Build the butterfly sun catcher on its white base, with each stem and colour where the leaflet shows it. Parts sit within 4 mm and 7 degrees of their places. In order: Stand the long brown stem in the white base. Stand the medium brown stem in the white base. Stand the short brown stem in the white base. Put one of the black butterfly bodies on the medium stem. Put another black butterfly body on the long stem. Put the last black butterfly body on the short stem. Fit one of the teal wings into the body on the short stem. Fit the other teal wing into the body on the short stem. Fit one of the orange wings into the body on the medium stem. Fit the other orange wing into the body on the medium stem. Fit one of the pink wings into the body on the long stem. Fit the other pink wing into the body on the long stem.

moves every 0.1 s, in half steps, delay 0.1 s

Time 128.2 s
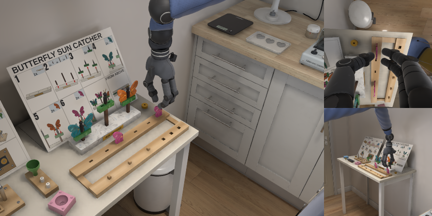C539 R508684495505600495574493433017t500479676i515519678m485519678e601546488

R497530497
R498538498498498498500t500503500i500496500m500496500
R500534498t500504500i500495500m500495500e482524500
R500522498t500504500i500495500m500495500
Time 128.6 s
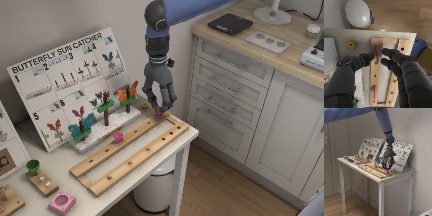C539 R508691495507600493574490433012t500482676i515516678m485517678e597550488

R501510496t500504500i500495500m500495500
Rt500504500i500495500m500495500
Rt500504500i500495500m500495500
Rt500504500i500495500m500495500
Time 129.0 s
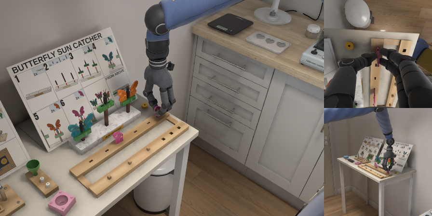C539 R508693495507600493574491433003t500486676i515511678m485511678e597551488

Rt500501499i500498499m500498499
R498496498t500506497i500496497m500496497
R498488498t500510495i500493496m500493496
R498476498500502500500t500511496i500492497m500493497
